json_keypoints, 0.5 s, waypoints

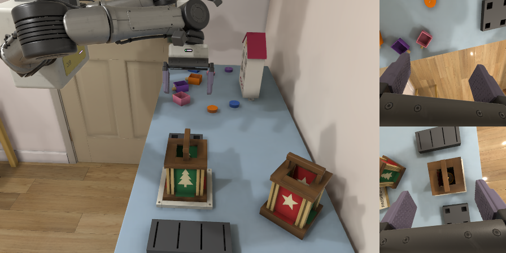R 541 -413 297, 1 -55 -83, -100 0 -1, 94. L 529 -1 323, 6 -13 -99, -36 -93 10, 94. Base. Camera 571 -1062 617, -3 83 -55, 100 5 1
{"right": {"points": [540.5, -346.6, 396.7, 598.5, -412.8, 297.2, 484.5, -413.2, 296.3]}, "left": {"points": [521.7, 15.4, 441.3, 508.3, -53.4, 328.4, 549.6, 52.2, 316.7]}, "base": [0.0, 0.0, 0.000]}

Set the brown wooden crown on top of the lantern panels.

{"right": {"points": [540.5, -344.6, 398.7, 598.4, -410.8, 299.1, 484.4, -411.2, 298.4]}, "left": {"points": [521.6, 15.3, 441.3, 508.2, -53.5, 328.5, 549.5, 52.2, 316.8]}, "base": [-0.1, 0.0, 0.000]}
